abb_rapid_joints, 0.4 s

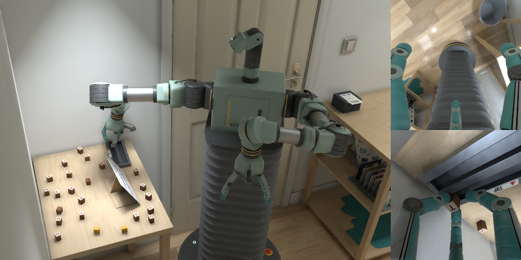R joints 98 75 119 109 100 66 0, -117 -633 43, -3 -23 -97, 83 -55 11, 27, tips 0 -19 146, 23 13 147, -16 10 147. L joints 103 14 -81 88 -123 128 -30, 487 21 359, 0 0 -100, 50 -87 0, 142, tips 0 82 147, 71 -41 147, -71 -41 147. Torso joints 419. Base. Camera 1648 -18 1361, -82 -10 -56, -14 99 4
T_ROB_R: MoveAbsJ [98.5,74.8,118.8,109.4,100.0,65.7,-0.3], vmax, fine, tool0;
T_ROB_R: g_MoveTo 27.1;
T_ROB_R: Set_thumb [0.0,-19.3,146.0];
T_ROB_R: Set_index [22.8,13.3,146.7];
T_ROB_R: Set_middle [-16.1,10.2,146.8];
T_ROB_L: MoveAbsJ [103.2,14.5,-81.0,88.2,-123.0,128.0,-29.6], vmax, fine, tool0;
T_ROB_L: g_MoveTo 142.1;
T_ROB_L: Set_thumb [0.0,82.0,146.6];
T_ROB_L: Set_index [71.1,-41.0,146.5];
T_ROB_L: Set_middle [-71.1,-41.0,146.5];
Set_torso [418.9];
Set_base [0.0,0.0,0.0];

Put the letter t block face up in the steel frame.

T_ROB_R: MoveAbsJ [97.5,73.5,119.7,104.8,92.8,58.7,11.4], vmax, fine, tool0;
T_ROB_R: g_MoveTo 11.9;
T_ROB_R: Set_thumb [0.0,-14.3,143.9];
T_ROB_R: Set_index [23.4,13.0,147.1];
T_ROB_R: Set_middle [-11.8,3.5,144.0];
Set_base [0.1,0.0,0.0];
